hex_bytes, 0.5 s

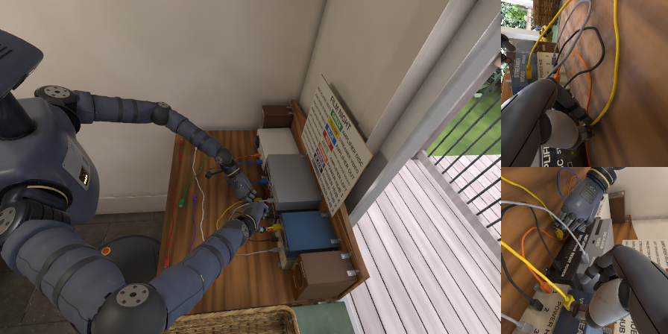R 109 730 416, 64 76 11, -13 -4 99, 16, tips 15 25 124, 15 69 126, 7 44 74, -10 40 66, -22 39 60. L 80 851 591, 62 78 9, -17 2 99, 0, tips 14 -39 125, 16 -54 126, 7 -44 68, -10 -41 60, -21 -40 55. Base. Camera 870, 7 74 67, 100 -9 0

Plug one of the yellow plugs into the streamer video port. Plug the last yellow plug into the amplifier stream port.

800800800800800800D3F8008008008008008008008008008008008008008008007057A278A877807890FFF8008008008008008008008007D97F97F97F07FC7F37E3800800800
